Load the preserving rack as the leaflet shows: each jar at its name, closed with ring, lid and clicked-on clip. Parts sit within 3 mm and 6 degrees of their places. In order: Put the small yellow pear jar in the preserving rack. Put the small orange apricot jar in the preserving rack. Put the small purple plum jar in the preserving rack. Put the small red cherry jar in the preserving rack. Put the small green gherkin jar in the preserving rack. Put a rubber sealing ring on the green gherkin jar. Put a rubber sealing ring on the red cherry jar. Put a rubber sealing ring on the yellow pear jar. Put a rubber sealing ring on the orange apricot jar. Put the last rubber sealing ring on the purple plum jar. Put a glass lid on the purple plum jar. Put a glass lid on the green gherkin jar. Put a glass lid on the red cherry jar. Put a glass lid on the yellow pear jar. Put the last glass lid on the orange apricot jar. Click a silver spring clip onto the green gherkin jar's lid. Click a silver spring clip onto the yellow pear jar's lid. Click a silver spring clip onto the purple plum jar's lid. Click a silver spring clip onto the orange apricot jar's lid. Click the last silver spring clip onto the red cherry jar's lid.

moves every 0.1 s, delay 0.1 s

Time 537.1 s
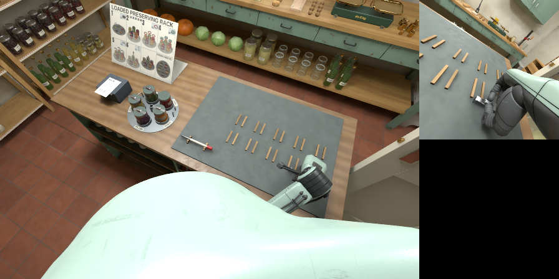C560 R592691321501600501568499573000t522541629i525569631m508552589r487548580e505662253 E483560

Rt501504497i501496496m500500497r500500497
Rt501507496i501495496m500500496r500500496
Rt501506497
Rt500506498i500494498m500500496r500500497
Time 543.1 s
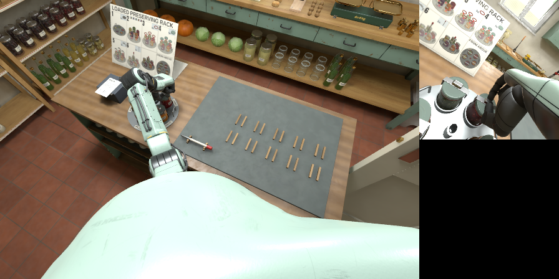C560 R446678418502600507551493586000t523542627i525569630m508553577r487551568e468639309 E483560

hold
R501511499t503518492i504482490
R501504499t502515494i503484492
R501497500t502513495i503486493
R501492499t502512495i503487493
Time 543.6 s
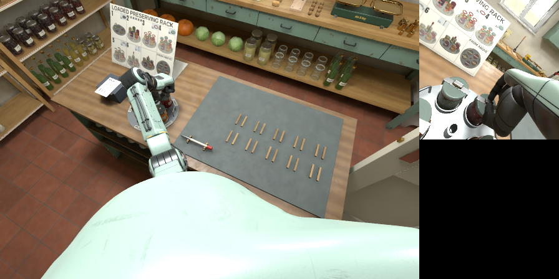C560 R446677417502600506551493586000t522542627i524569630m508554576r487551568e469639308 E483560

R501492499t502510495i502489493
R500494500t501509496i500489494
Ri500490494
Rt501508496
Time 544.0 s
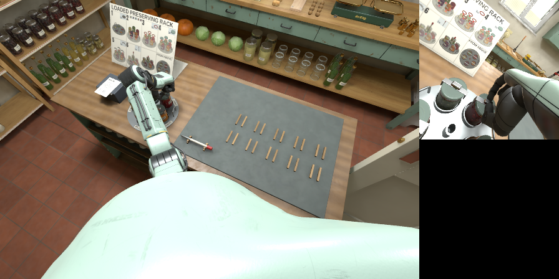C560 R447675416502600506551494586000t522543628i526568631m508554576r487551568e469638308 E483560

hold
Ri501491494
hold
hold
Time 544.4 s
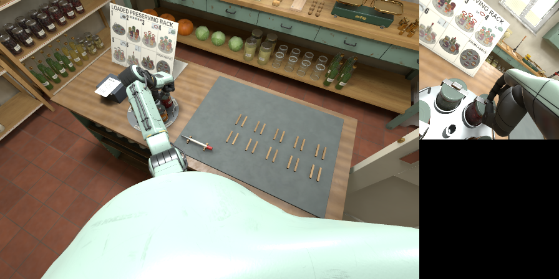C560 R447675416502600506551494586000t522543628i525568631m508554576r487551568e469638308 E483560

Ri502491495
R500500499
R500504499
R500506499t501505498i501495497
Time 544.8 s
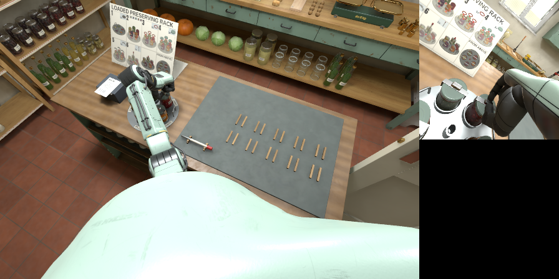C560 R447675416502600506551494586000t522542628i525568631m508554576r487551568e469638308 E483560

Rt500501500i500499500
R499501500t500499500i499500500
Ri500501500
R500501500t500499500
Rt500499500i500501500
